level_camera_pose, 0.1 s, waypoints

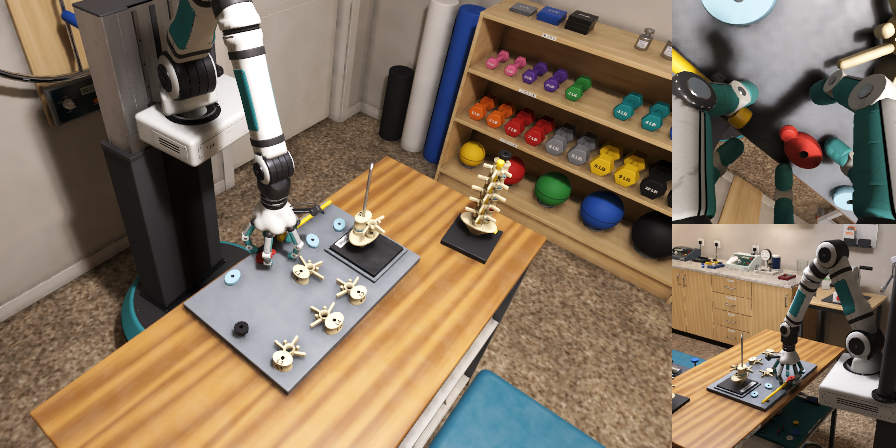R -79 880 851, 0 100 1, -71 1 -71, 78, tips 0 -47 146, 44 -14 146, 28 38 147, -28 38 147, -45 -14 146. Base. Camera 921, 6 68 73, 100 -8 0
R480720463500600501429501429078t500500500i500500500m500500500r500500500l500500500 B500500500

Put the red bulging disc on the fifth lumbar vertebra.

R480721463500600501429501429078t500501500i499500500m499499500r501499500l501500500 B500501500
